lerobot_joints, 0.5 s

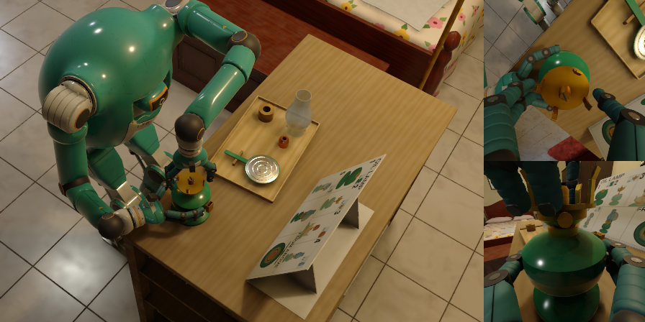R joints 20 6 30 126 -89 86 -148, 413 -166 877, 44 89 -6, 90 -45 1, 108, tips 0 -64 146, 12 62 147, -12 61 147. L joints 136 17 -84 76 -69 86 132, 416 -160 956, 0 1 -100, 71 71 1, 88, tips 0 53 146, 12 -52 147, -12 -52 147. Torso joints 394. Base. Camera 951 -858 2282, -28 51 -81, 82 56 7
{"right_j1.pos": 19.9, "right_j2.pos": 6.1, "right_j3.pos": 29.7, "right_j4.pos": 125.6, "right_j5.pos": -88.8, "right_j6.pos": 85.7, "right_j7.pos": -147.6, "right_grip.pos": 86, "right_thumb_x.pos": 0.0, "right_thumb_y.pos": -63.7, "right_thumb_z.pos": 146.2, "right_index_x.pos": 11.5, "right_index_y.pos": 61.8, "right_index_z.pos": 147.3, "right_middle_x.pos": -11.5, "right_middle_y.pos": 61.1, "right_middle_z.pos": 147.1, "left_j1.pos": 136.1, "left_j2.pos": 16.7, "left_j3.pos": -83.6, "left_j4.pos": 76.2, "left_j5.pos": -69.2, "left_j6.pos": 85.9, "left_j7.pos": 132.2, "left_grip.pos": 70, "left_thumb_x.pos": 0.0, "left_thumb_y.pos": 53.1, "left_thumb_z.pos": 145.6, "left_index_x.pos": 11.5, "left_index_y.pos": -51.8, "left_index_z.pos": 146.5, "left_middle_x.pos": -11.5, "left_middle_y.pos": -51.5, "left_middle_z.pos": 146.7, "t1.pos": 394.2, "forward.pos": 0.0, "left.pos": 0.0, "turn_left.pos": 0.0}

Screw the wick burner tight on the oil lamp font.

{"right_j1.pos": 19.9, "right_j2.pos": 6.2, "right_j3.pos": 29.6, "right_j4.pos": 125.6, "right_j5.pos": -88.8, "right_j6.pos": 85.7, "right_j7.pos": -147.2, "right_grip.pos": 74, "right_thumb_x.pos": 0.0, "right_thumb_y.pos": -42.2, "right_thumb_z.pos": 148.4, "right_index_x.pos": 11.5, "right_index_y.pos": 42.1, "right_index_z.pos": 149.7, "right_middle_x.pos": -11.5, "right_middle_y.pos": 42.3, "right_middle_z.pos": 149.0, "left_j1.pos": 137.0, "left_j2.pos": 16.8, "left_j3.pos": -86.0, "left_j4.pos": 76.9, "left_j5.pos": -67.9, "left_j6.pos": 83.5, "left_j7.pos": 153.6, "left_grip.pos": 46, "left_thumb_x.pos": 0.0, "left_thumb_y.pos": 39.1, "left_thumb_z.pos": 145.2, "left_index_x.pos": 11.5, "left_index_y.pos": -38.8, "left_index_z.pos": 146.6, "left_middle_x.pos": -11.5, "left_middle_y.pos": -39.6, "left_middle_z.pos": 146.7, "t1.pos": 394.2, "forward.pos": 0.0, "left.pos": 0.2, "turn_left.pos": 0.0}
